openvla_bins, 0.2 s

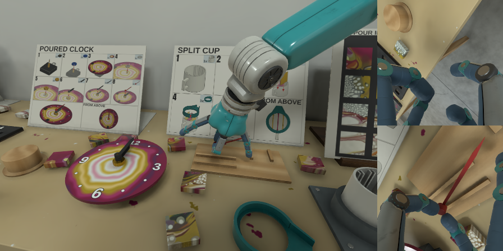R 65 45 446, -20 66 72, -25 68 -69, 8, tips 0 -11 112, 84 0 118, 0 11 111, -84 0 118. L -393 72 187, -20 56 81, 88 46 -10, 32, tips 0 26 122, 19 0 91, 0 -20 123, -19 0 91. Base. Head -34 27. Camera 1155, 0 -89 -45

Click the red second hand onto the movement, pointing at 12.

87 126 113 150 83 99 0 128 128 128 128 128 128 128 128 128 128 128 128 128 128 128 128 128 128 65 128 128 128 128 128 128 128 128 128 128 128 128 128 128 128 128 128
